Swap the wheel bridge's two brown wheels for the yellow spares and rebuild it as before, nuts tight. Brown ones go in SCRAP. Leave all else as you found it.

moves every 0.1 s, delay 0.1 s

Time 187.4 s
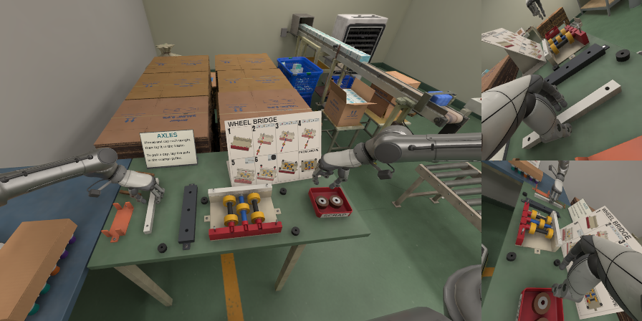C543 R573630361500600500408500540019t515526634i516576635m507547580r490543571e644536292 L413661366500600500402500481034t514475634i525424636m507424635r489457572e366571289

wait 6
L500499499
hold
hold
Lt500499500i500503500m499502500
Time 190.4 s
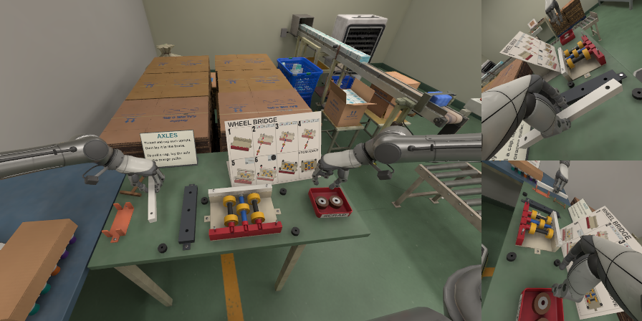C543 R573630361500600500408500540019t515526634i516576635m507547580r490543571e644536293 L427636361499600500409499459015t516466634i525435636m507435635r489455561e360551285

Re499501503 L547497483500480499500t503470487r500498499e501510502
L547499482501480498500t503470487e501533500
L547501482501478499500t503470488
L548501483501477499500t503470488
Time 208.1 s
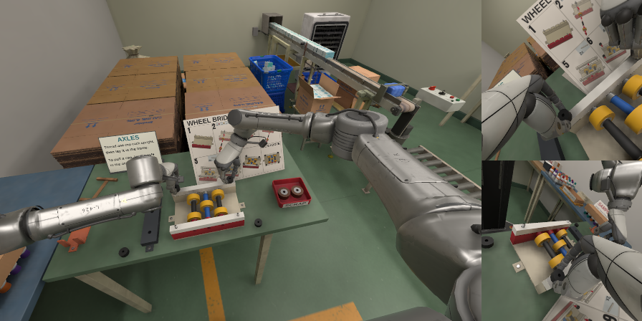C543 R491645382501600500414501448011t515532634i520568635m507549568r489547560e578567347 L440646370499600500490500401011t515469634i517432635m507452568r489453560e369584287

R501500499501540501500t508528490i502474490e523476498 L500500498500541499500t502474491
R501500498501535501500t508527490 L500500499500535499500t502474491
R500500497500521501500t508528490i500474489 L499500499500521499500t502474491i505527489
R500500496500507502500t509528490i498473489 Lt502474490
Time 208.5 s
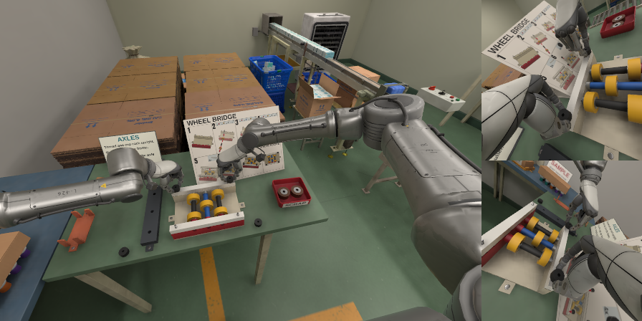C543 R491645382501600500400501502010t515532634i524568636m507549568r489547560e586557346 L440645370500600501438500422011t515468634i516431635m507452568r489453560e366571288

Rt509528490i500474489 Lt502474491
R500500499500500500500t509528490i504476491 L500500499t502474491
Rt509528490 Lt502474491
Rt509528490 Lt502474491
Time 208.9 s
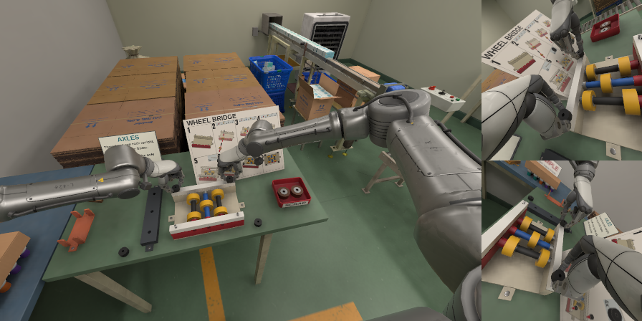C543 R491645382500600500400500504011t515531634i516568635m507549568r489547560e586557346 L440645370500600500436500423010t516468634i516431635m507452568r489453560e365571289

Rt507521493i503481493 Lt501480494i503521493
R499501498t503507498i501493498 Lt500493498i501507498
Rt500499500i500501500 L500501499t500501500i500499500
hold
R500501499500498500500i500501500 L500501499500498500500
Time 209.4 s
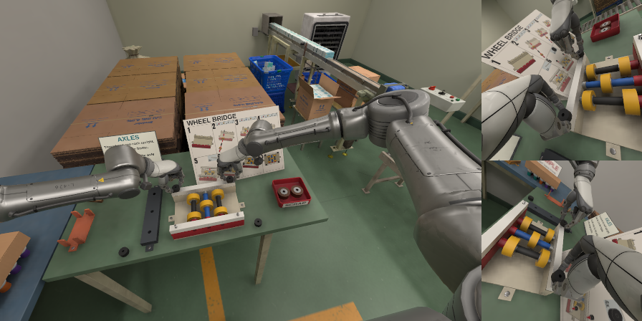C543 R490645381500600500400500504014t515529634i516570635m507549568r489547560e586557346 L440645370500600500436500423013t515470634i516429635m507452568r489453560e366571289

R500501500500485499500t500501500i500501500e495520499 L500500499500485500500t500501500i500499500
R500500499500470499500t500498500i500503500e488536499 L500500499500470501500t500503500i500498500
R500499499500462500500t500496500i500505500 L500500499500462500500t499504500i500497500
R500499499499454501500i500503500 L501499500500454500500t500502500i500497500
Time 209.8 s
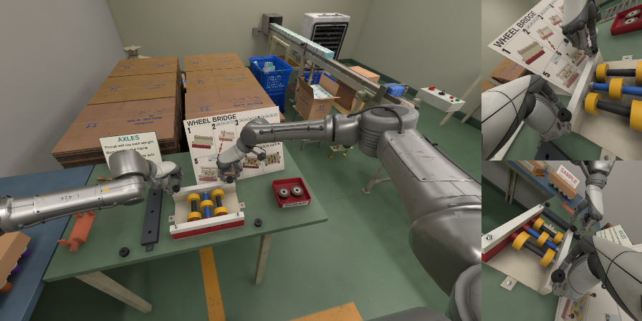C543 R491646382501600501405501468018t515527634i516573635m507549568r489547560e582568346 L440646370500600499468499405017t515472634i516427636m507452568r489453560e367581286

R501498498499453500500m500499503r500499503 L501498498501453500500t500501500m500500501e522532510
R505497499499470500500t500501500m500499506r500499506 L501498493501470501500m500501506r500502505
R507497505t500501500m500500506 L504497489501490501500m500502508
R501498514500498500500m500500507r500499505 L516497489i500501500m500501508r500501506
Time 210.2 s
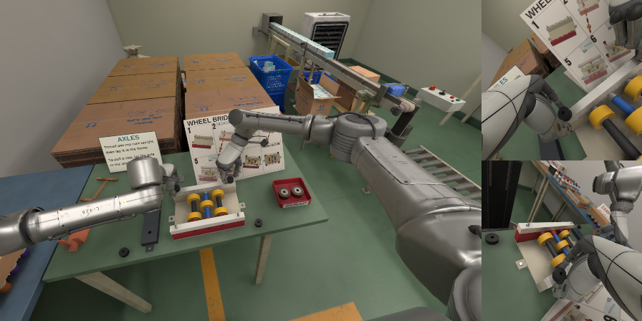C543 R492646382500600500428500430020t515526634i516577636m507548573r489545566e571571347 L441646368500600500513500401020t515473634i516421636m507453573r489455564e373590287

R496498522r501498504 L524499490r500501505
R501499521m500500502 L520500487i501510499
R510499512i500495499m500500501 L507499484i501509498r500501502
R518498500i500499500m500500502r500500501 L493498483i500502499m500500501r500501501
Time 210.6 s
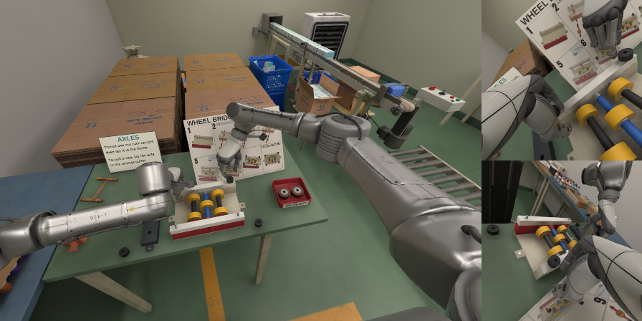C543 R493646390500600499429499430019t515526634i516574635m507547578r490543570e564572347 L447646362500600500513500401017t515473634i516426635m507453577r489456569e375593288

R523499490r500500501e522497499 L481498485i500499500m500500502r500501502
R522500480r500500501 L474499493
R514501473i500505501 L472500503i499495501r500500501e486488489
R501501477i500506501 L481501512i498493502
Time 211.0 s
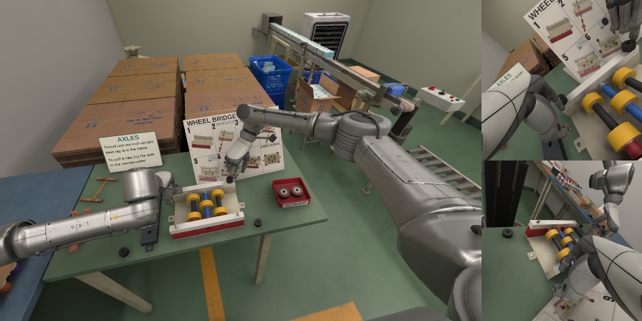C543 R501645384500600500429500430018t515526634i516574635m507547579r489543571e576570347 L437645360500600500512500401017t515473634i517427635m507453579r489457571e367590282

R490499487i500502500 L495500516i499496501
R482500497r500500501 L509499516i499500500
R478499506i500499500 L519499513i500502499m500500501
R480498517i499500500m500500501 L528499504
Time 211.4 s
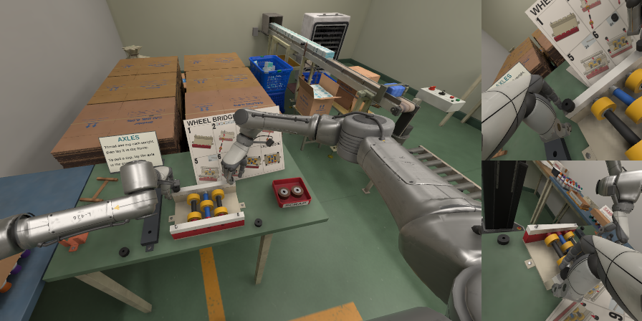C543 R494646382500600500429500430021t515526634i517579636m507547579r489543571e572571347 L439646367500600500513500401020t515473634i515420636m507453580r489457571e371590287

R488499525i499496499 L530499495i502506499
R500499521i499493499 L521499487i502510499e508505506
R511498511 L507499482i501509499
R519498499i500499500 L492498481i500502500
